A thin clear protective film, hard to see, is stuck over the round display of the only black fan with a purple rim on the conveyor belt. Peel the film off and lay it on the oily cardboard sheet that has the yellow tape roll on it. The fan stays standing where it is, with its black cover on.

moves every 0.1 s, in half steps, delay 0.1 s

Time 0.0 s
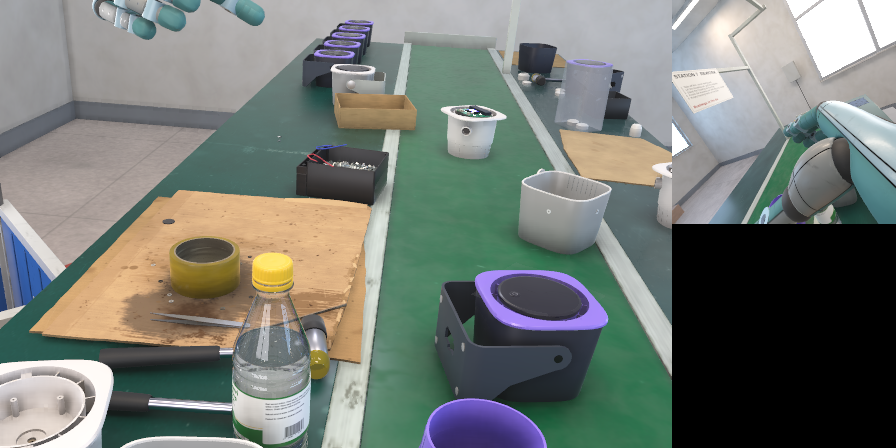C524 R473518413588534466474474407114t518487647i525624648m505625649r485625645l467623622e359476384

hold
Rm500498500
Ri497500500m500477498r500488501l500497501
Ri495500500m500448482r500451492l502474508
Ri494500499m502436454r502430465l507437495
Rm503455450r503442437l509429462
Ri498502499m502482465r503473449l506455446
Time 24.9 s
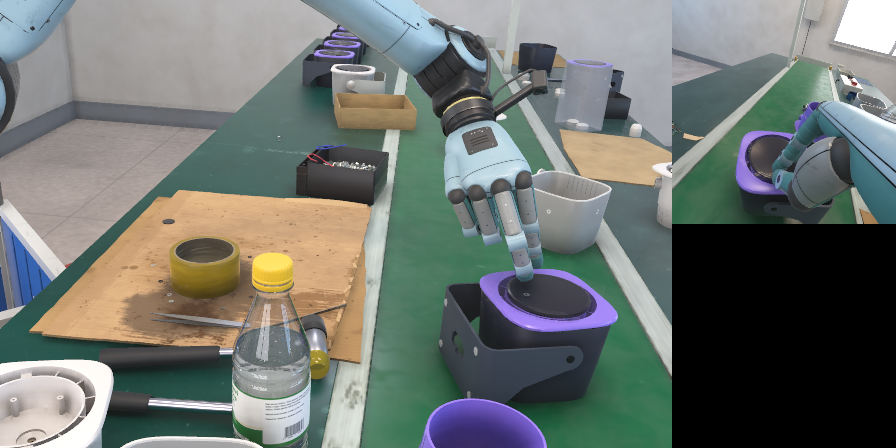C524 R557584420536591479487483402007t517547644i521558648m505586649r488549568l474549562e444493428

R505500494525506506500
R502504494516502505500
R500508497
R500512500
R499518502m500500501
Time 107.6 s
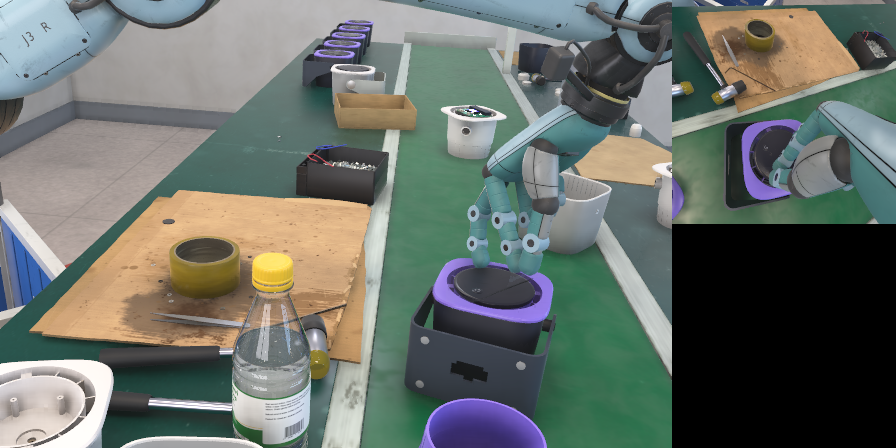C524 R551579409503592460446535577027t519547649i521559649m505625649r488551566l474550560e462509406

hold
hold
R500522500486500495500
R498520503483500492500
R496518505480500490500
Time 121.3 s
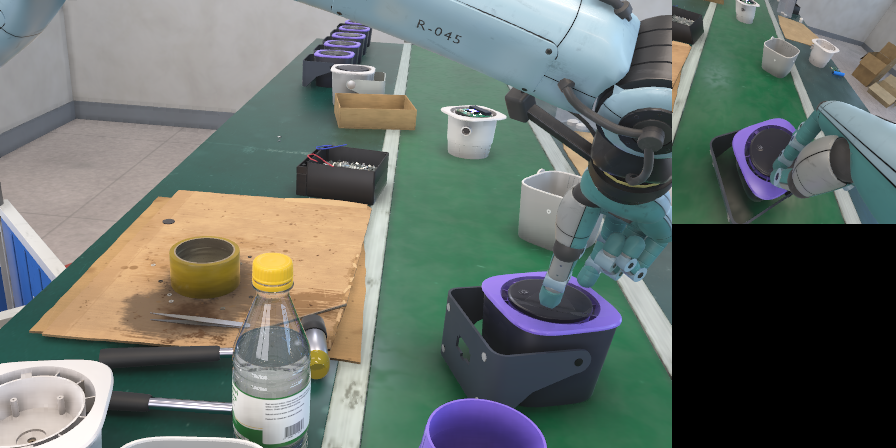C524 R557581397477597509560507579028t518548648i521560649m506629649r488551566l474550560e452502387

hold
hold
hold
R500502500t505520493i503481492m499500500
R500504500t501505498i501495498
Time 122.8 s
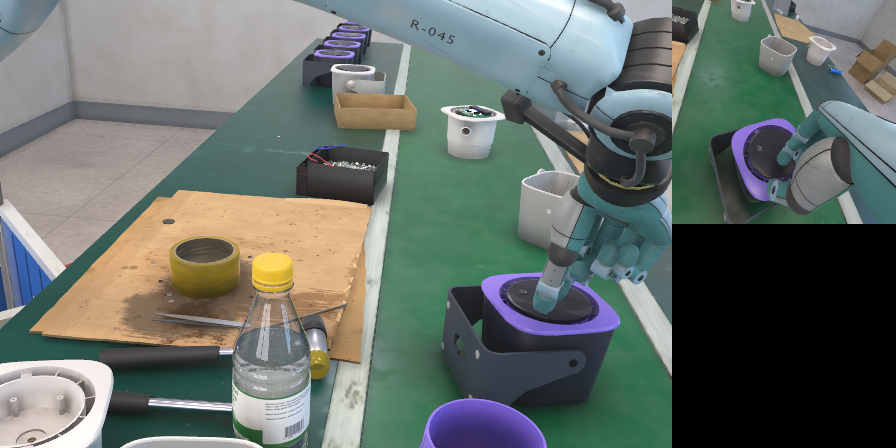C524 R557582397477597509562507578016t518532648i518575649m507556605r488548574l474547567e451502387

Rt501483499i500511500m500498494l500500502
R500496500t501484499i500511500m500501493r500500502l501499503
R499478502500502500500t500485499i499511500m500500494l501500502
R499460504498506499500i499507500m500500495l501500501
R500452507496518499500t499495500
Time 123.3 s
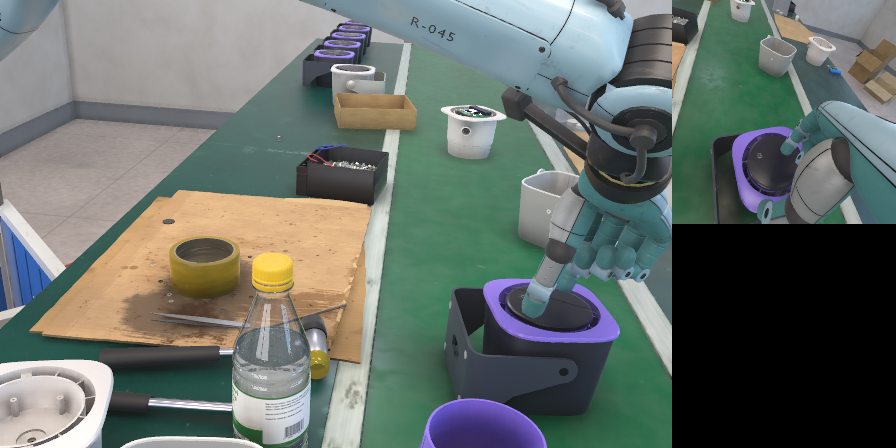C524 R557581397477597509562507578048t519507647i518593649m507553592r488548579l475547571e451502387

R500454510491530498500t499500501m500499498
R499462512490542500500t499503501
R499466514489546502500t500506501
R500472517489548502500t500507501
R500476520488548503500t500506500m500500499
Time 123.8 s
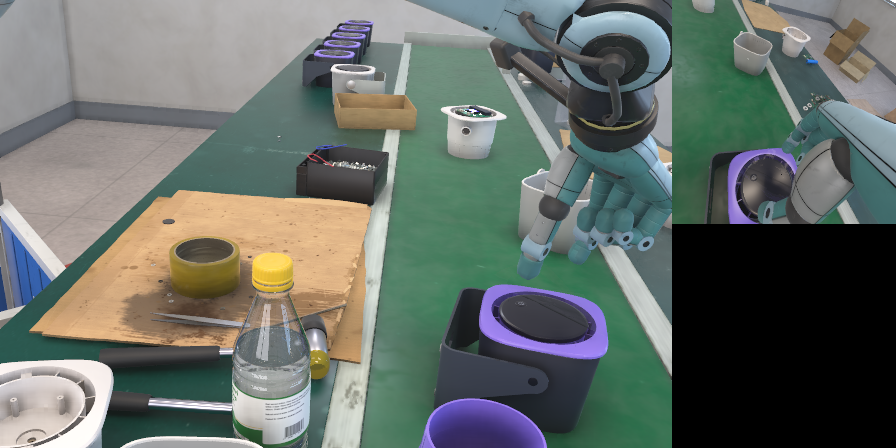C524 R557573399478597509578512561047t517509648i518595649m507552589r488548579l475547571e444495390

R500478520489548502500t500505500
R500480523490548503500t501504500
R500482523490548503500t501503500
R502484524490548503500t501502500
R500486527492548504500
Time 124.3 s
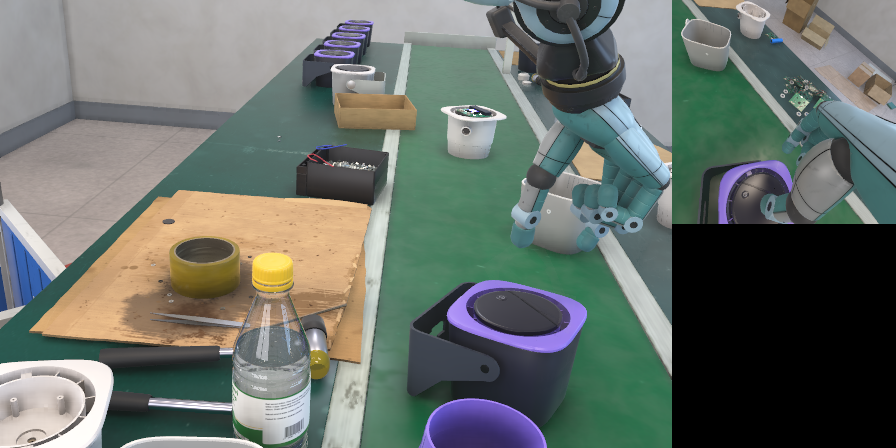C524 R558569403479597509593517531040t517516648i518595649m507552588r488548579l475547571e436490395

R501490528492550504500
R500492530495550504500
R501494528495550504500
R500496530496550502500
R500498530496550502500
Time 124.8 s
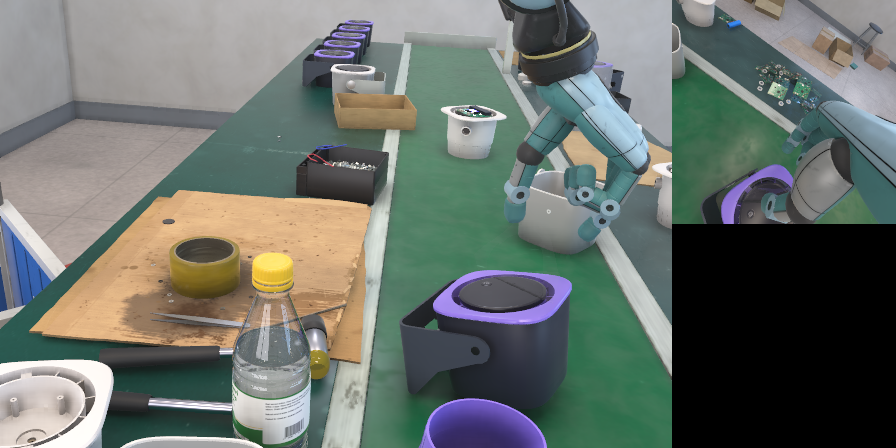C524 R558567409480597512598521497039t517517648i518595649m507552588r488548579l475547571e432487401

R500498533497550500500t502499500
R502498531497550500500
R499500532498550499500
R499502532498550496500t501498500
R497502530498550496500
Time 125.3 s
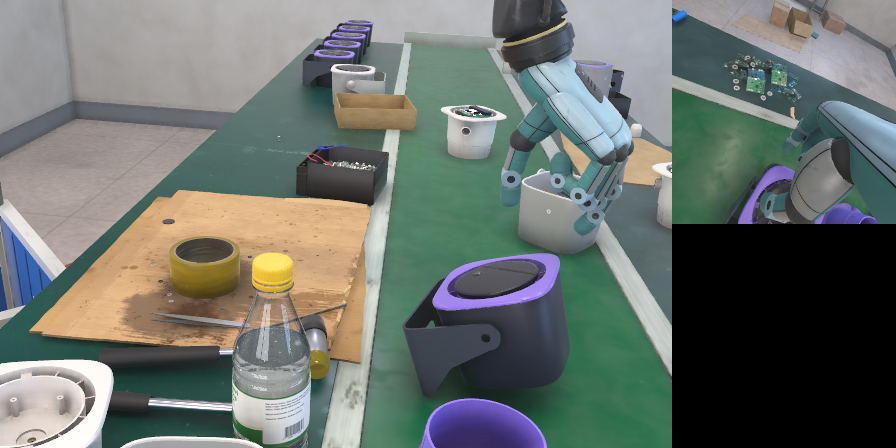C524 R558567415485597517591521464039t519517648i518595649m507552588r488548579l475547571e431487405

R499504532498548496500t500498500
R497504530498548493500
R499504532496548492500
R497504530497550490500t499498501
R497506530496550489500
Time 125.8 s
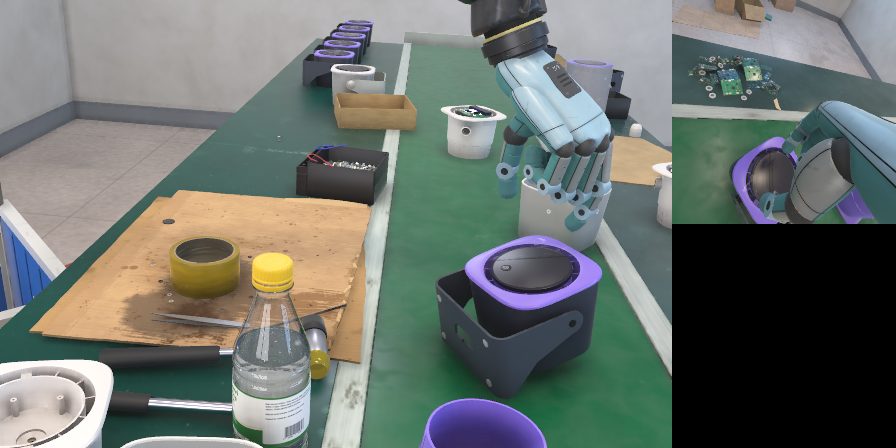C524 R558567421495598519574517435039t519516648i518595649m507552588r488548579l475547571e430487410

R498508529496548489500t499500500
R498508529493548490500t499502500
R498508529491548488500
R497508528490548487500
R498508526488546486500t500501500
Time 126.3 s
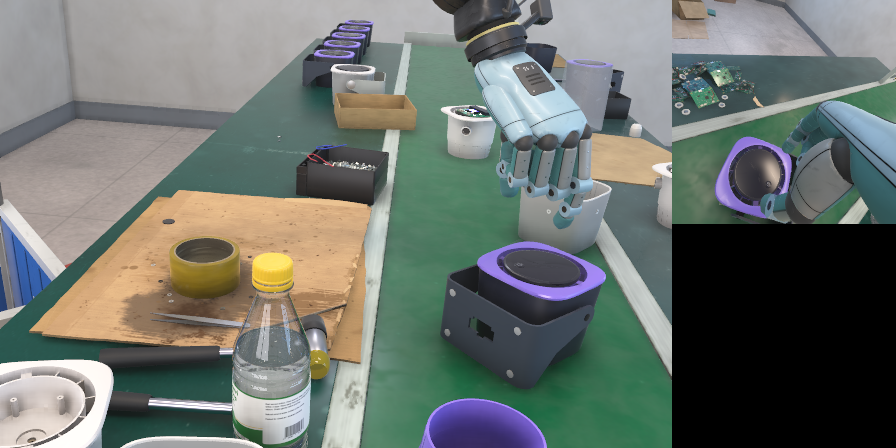C524 R558569427508599515549509414040t518516648i518595649m507552588r488548579l475547571e431488416

R498510526487546488500
R498512523487546488500
R499512524484546488500
R498514523482544487500
R499514522481544488500
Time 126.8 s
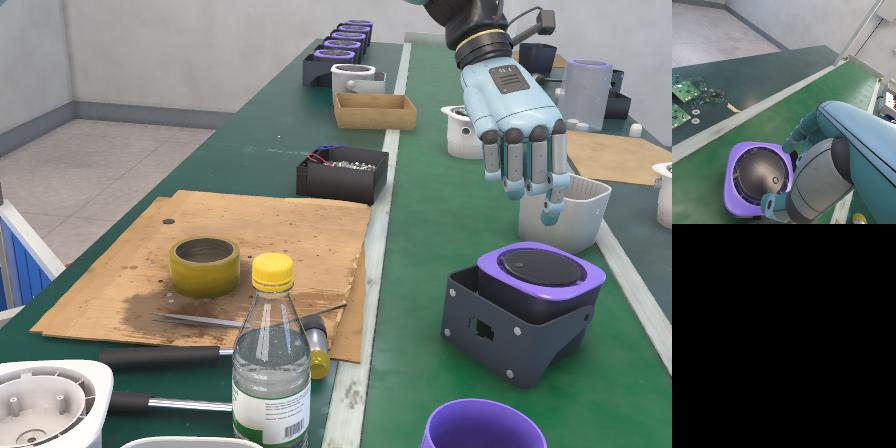C524 R559571431520598501520497402039t517517648i518595649m507552588r488548579l475547571e436493423

R497514520480544490500
R500516517477544490500
R500518517476544492500
R501518516475542494500
R502518514476538495500
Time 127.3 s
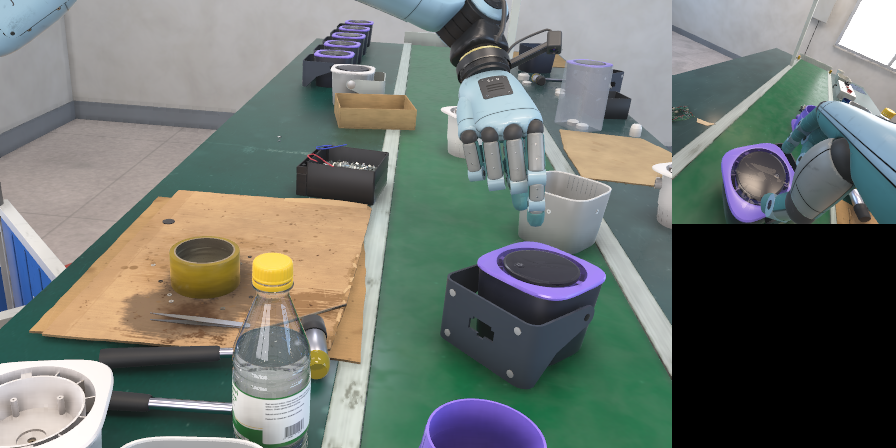C524 R559574434524595480489482402039t517517648i518595649m507552588r488548579l475547571e445501432

R502516511478534499500
R501514506483526500500
R500512503487520500500
R502506501491512498500
hold
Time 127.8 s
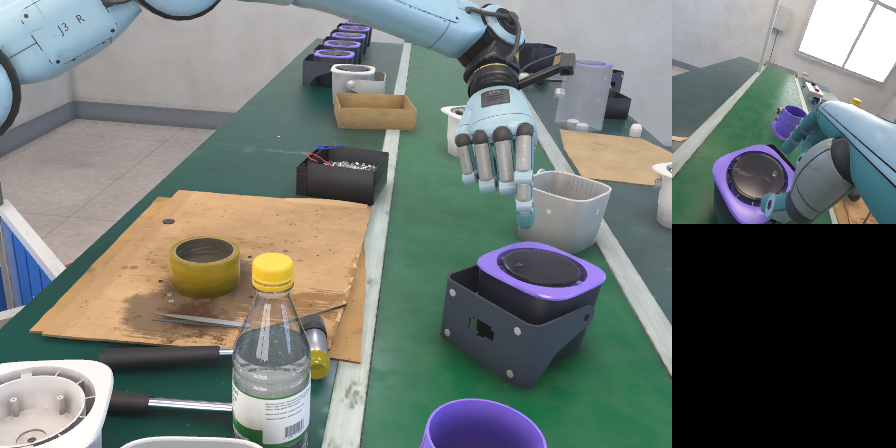C524 R559576435520591464470470409039t517517648i518595649m507552588r488548579l475547571e455512439

hold
hold
hold
R500504513496486502500
R502510524492472501500
R503520530489458502500
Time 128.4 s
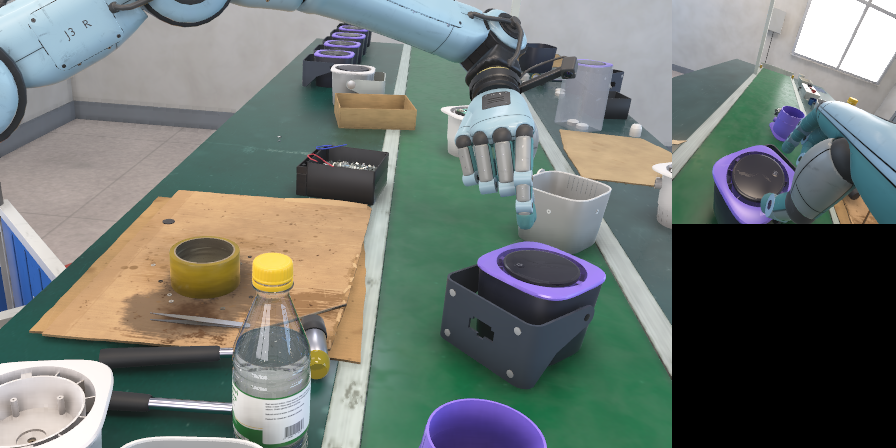C524 R559577435520590462469469410039t517517648i518595649m507552588r488548579l475547571e456513440

R502530527488456499500
R500540513491466498500
R498544503
R498540493
R500530490500498500500
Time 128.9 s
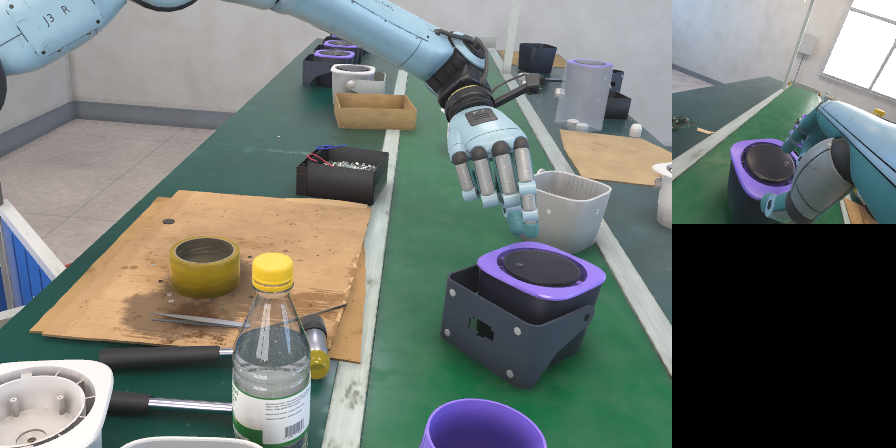C524 R560583439529588462491463408039t517517648i518595649m507552588r488548579l475547571e450510441

R502518487
R502510487
R502498491
R502490494
R501486496
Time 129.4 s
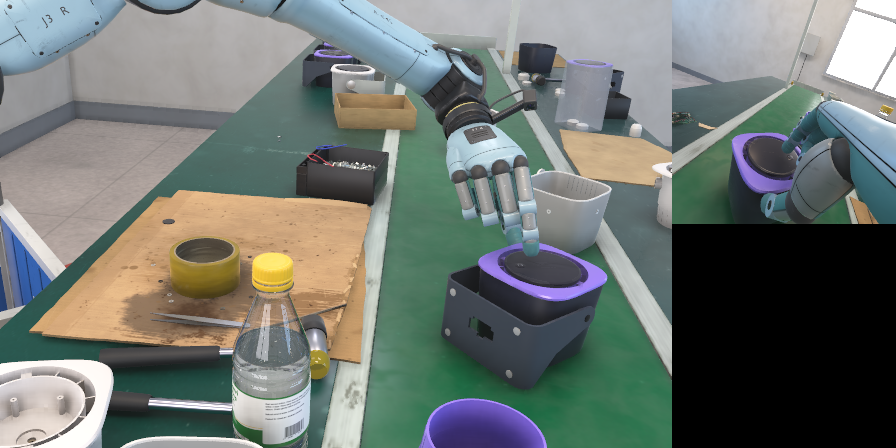C524 R560587437529588462492463408039t517516648i518595649m507552588r488548579l475547571e451510441

R501482496
R502482494t501501499
R505484494
R506486489
R505490486t501500500
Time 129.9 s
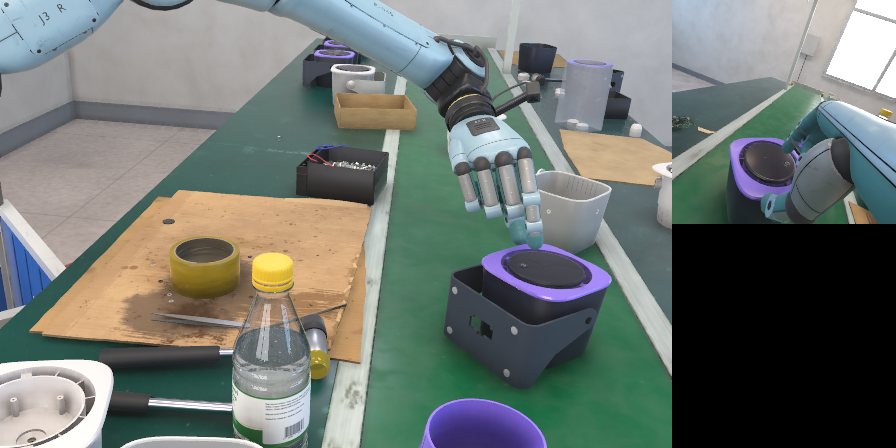C524 R560584436530588462492463408039t518517648i518595649m507552588r488548579l475547571e450509440

hold
hold
R500498497
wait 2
Rt499501501
hold
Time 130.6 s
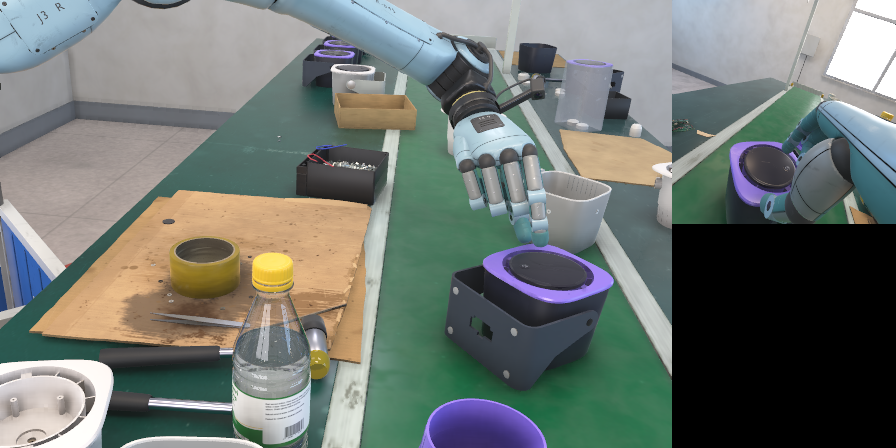C524 R561582434529588462492463408040t518516648i518595649m507552588r488548579l475547571e450509439

R501498506500502500500
R500498513500506500500t500502500
R503502522500508500500
R508510526500510500500
R510516523500510500500
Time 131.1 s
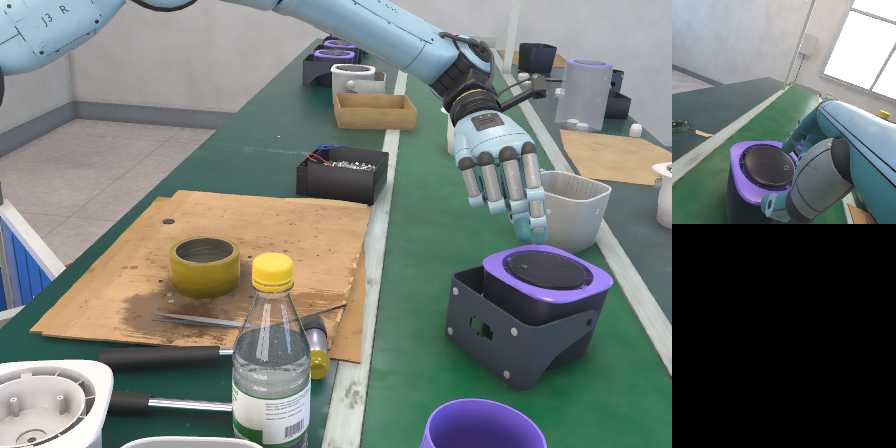C524 R561582436529588461490462408038t517517648i518595649m507552588r488548579l475547571e451510440

R509522514500510500500t500499500
R506516502
R503510492500504500500
R501502488
R500500490
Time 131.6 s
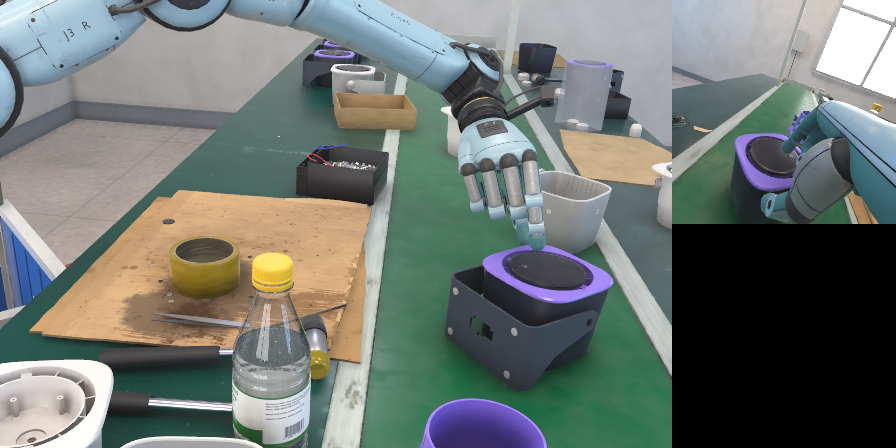C524 R563585438526588460485462409039t517517648i518595649m507552588r488548579l475547571e456515443

hold
hold
Rt501501499
hold
Rt501502499
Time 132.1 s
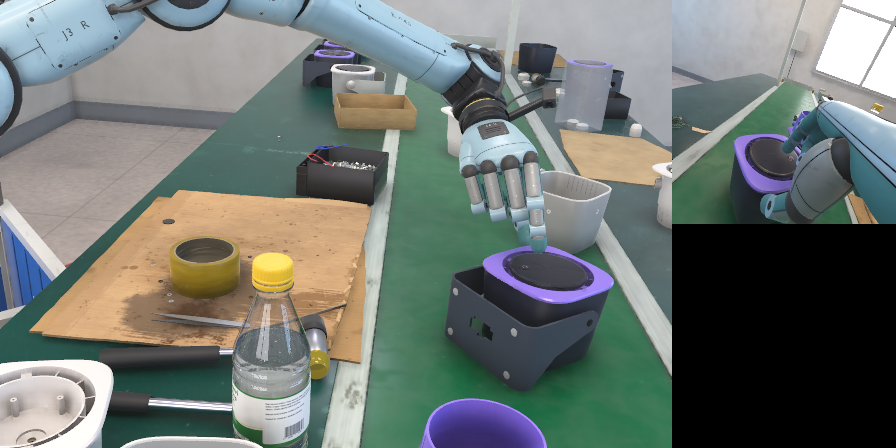C524 R563585437526588460485463409040t517516648i518595649m507552588r488548579l475547571e456515442

hold
Rt500502500
R500496497
R500492497
R500490497
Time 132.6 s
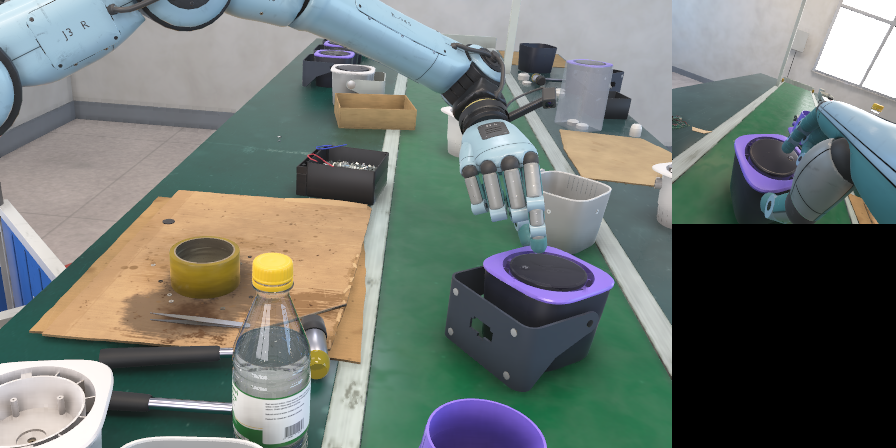C524 R563585437526588460485462409039t518517647i518595649m507552588r488548579l475547571e456515442

R500488497
R501488496t500501501
R499488494
R500488493
R500488493
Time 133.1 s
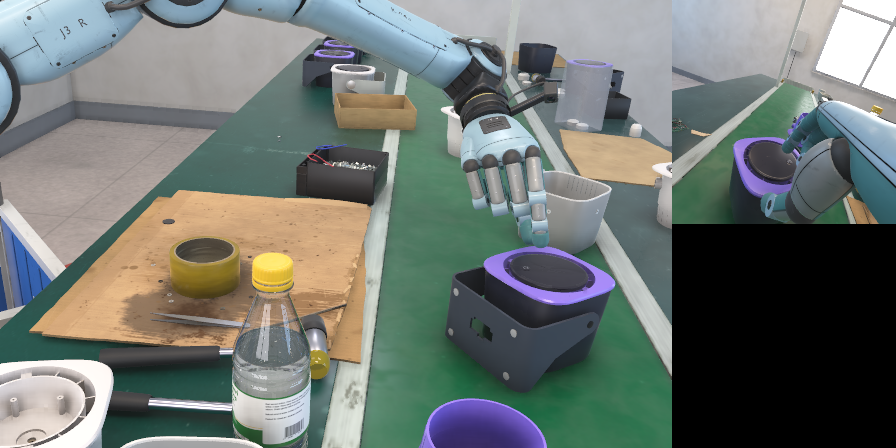C524 R563583436526588460485463409039t518517648i518595649m507552588r488548579l475547571e455514441

R502488491t500500499
R500488490t500499500
R500488490t500499500
R500488490
R500494490
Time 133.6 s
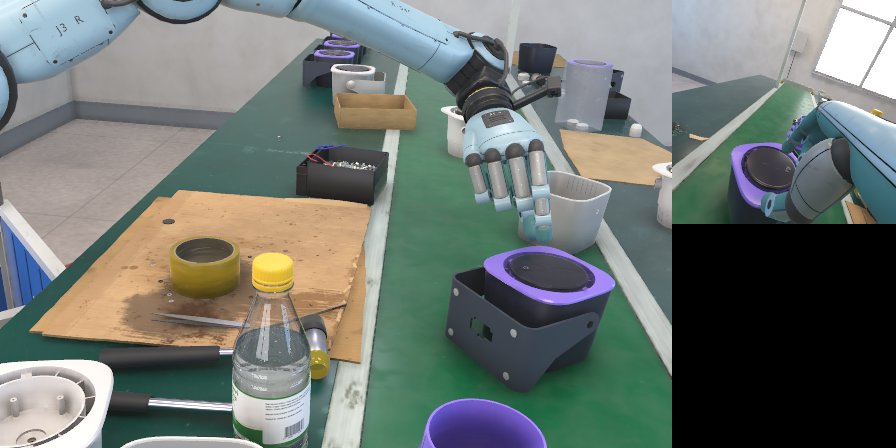C524 R563581434526588460485463409039t518517648i518595649m507552588r488548579l475547571e455513440

R501500488
R500506490
R500506490
hold
R500502497
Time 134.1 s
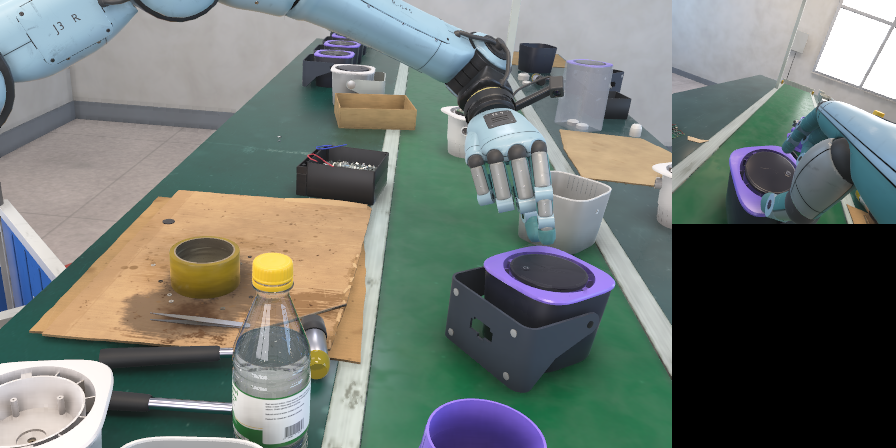C524 R563581432526588460485463409039t518517648i518595649m507552588r488548579l475547571e454512439

hold
hold
R500502500t500504500i500496500
R500502503t500505500i500495500
R502502504t500505500i500495500
R501502506501500498500t500504500i500495500
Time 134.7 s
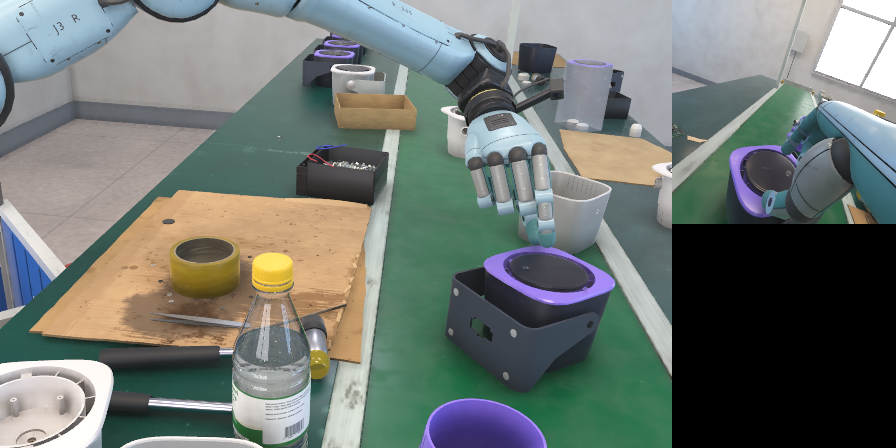C524 R563581432526588460485462409033t518521648i518591649m507552588r488548579l475547571e455512439

R502502504t500504500i500494500
R502502504t500504500i500494500
R502502504t500505500i500494500
R501504506t500505500i500494500
R501504506t500505500i500494500
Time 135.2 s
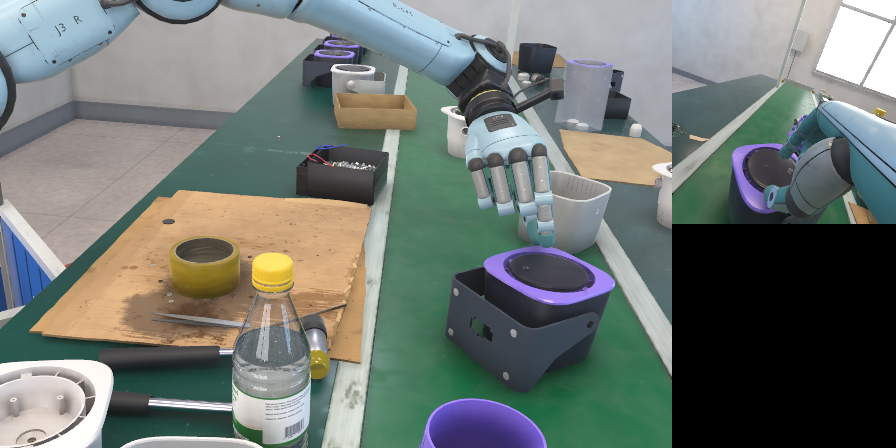C524 R564582433527588460484463408023t518527648i518583650m507552588r488548579l475547571e455513440

R501504506503500500500t500505500i500494500
R502502504t500505500i500494500
R502502504t500505500i500494500
R502502504t500505500i500493500
R501502506t500505500i501493500
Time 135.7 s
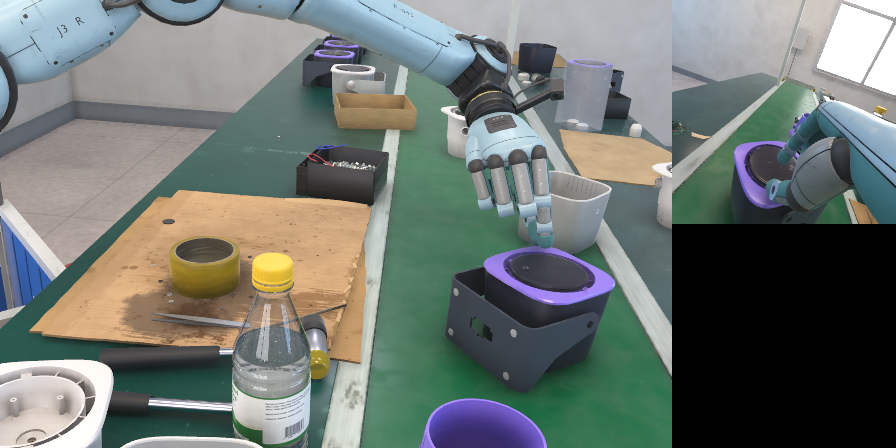C524 R564583434527588461484464408011t518534648i518574650m507552588r488548579l475547571e455513440

R501502506501500498500t500506500i501493500
R501502506t500506500i501493500
R502502504t500506500i501493500
R502502504t500506499i501494499
R502504504t500506499i500496499
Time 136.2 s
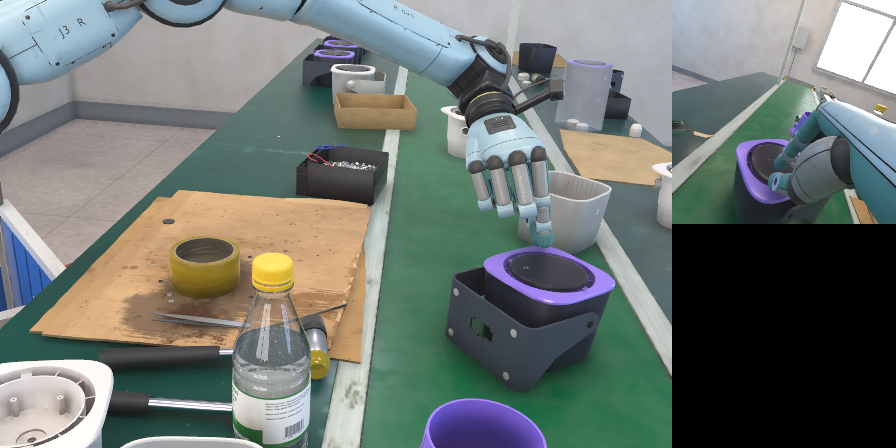C524 R564583435527588462484465408000t518543648i520564650m507552588r488548579l475547571e455514441

R501504506501498498500t500505500
R501502506t500504500
R501502506t500501500
R502502504t500504498i501494498m500500498r500501498l500500498
R502504504m500500496r500500496l500500497
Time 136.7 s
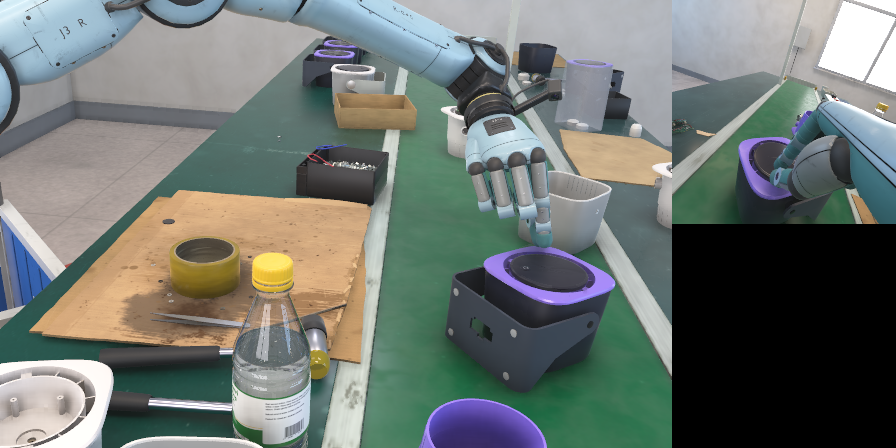C524 R565584436528588462484465408000t518547648i520562650m507552588r488548579l475547571e455514441

Rl500500497
Rm500500496r500500497l500500497
Rr500501497l500501498
Rm500500498
hold
Rm500500499
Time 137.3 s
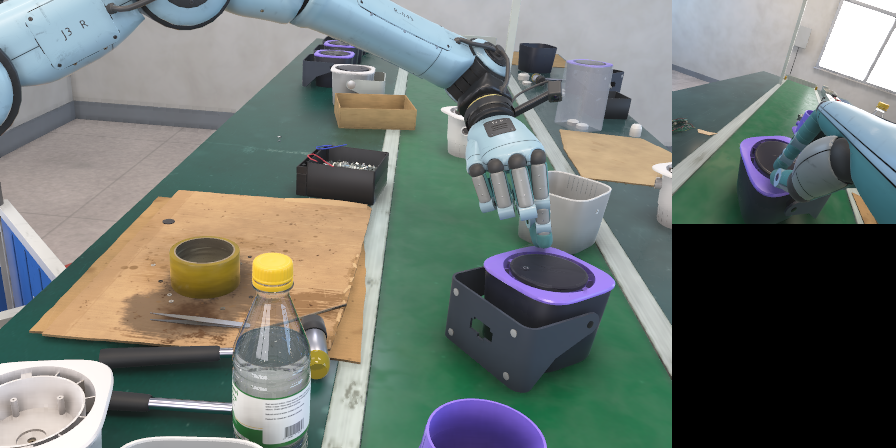C524 R565584437528588462485465407000t518547648i520561649m507552582r489549573l474548566e456514441

R500498500i500496499
R499494504494500501500t500498500i500503501m500500501r499500501l501499501
R500488507488500503500t500486500i499515501m500500504r500500502l500500502
R497486510482502504500t500480500i498526501m500500506r500501504l500500502
R497486510479502504500t500483500i498521499m500500505r500501504l500500502
R498490513479502504500t500490500r500500502l500500502
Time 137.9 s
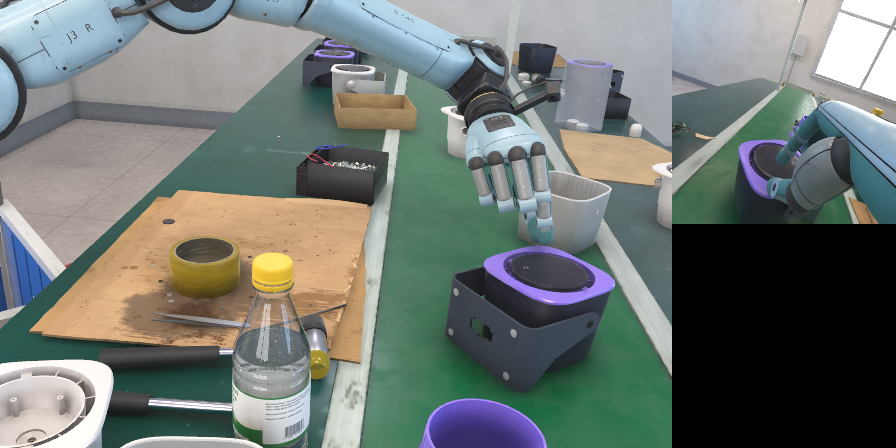C524 R565582437527586457485459410016t518532648i518580651m507552587r488549576l474548568e456515443

R496492515478500503500r500499502
R494494518478500503500l500500501
R494498518478500503500
R494498518478500503500l501499501
R494502518479500504500
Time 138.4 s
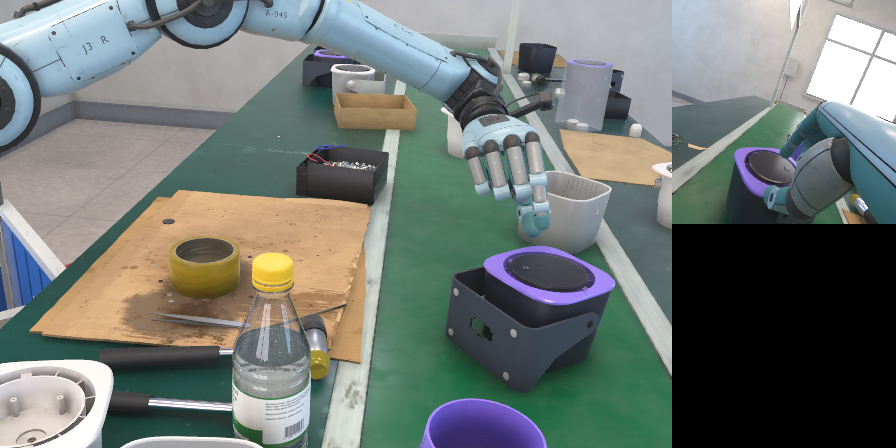C524 R564581440524579444486446417026t518525648i518586649m507552588r488548578l474547570e459520447

R494504518479500504500
R494504518478500503500
R495508516476500505500
R496510515476502505500
R498510513478502503500
